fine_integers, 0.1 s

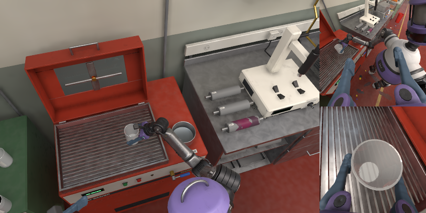R 562 -378 96, 72 26 -64, 34 -94 0, 97. L 356 78 592, -37 -80 -47, -90 18 40, 100. Camera 144 120 1314, 25 -50 -83, -88 -47 2
56232,-37825,9621,-26807,-4772,-12475,9731,35623,7780,59173,15058,-14446,4152,10000

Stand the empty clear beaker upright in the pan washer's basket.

56248,-37822,9666,-26798,-4770,-12494,9988,35617,7787,59183,15058,-14443,4153,10000
